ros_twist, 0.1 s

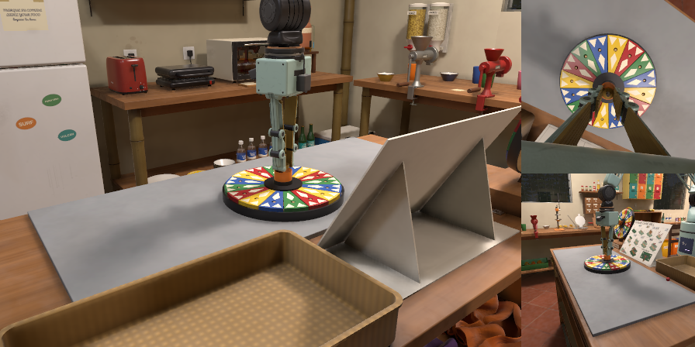R 782 -34 108, 0 0 -100, 36 -93 0, 27. Base. Camera 6 592 431, 76 -55 -34, -59 -81 -1

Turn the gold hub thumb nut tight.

twist: {linear: {x: 0.000, y: 0.000, z: 0.000}, angular: {x: 0.00, y: 0.00, z: -1.44}}
gripper: {position: 0.014}
cmd_vel: {linear: {x: 0.000, y: 0.000}, angular: {z: 0.00}}
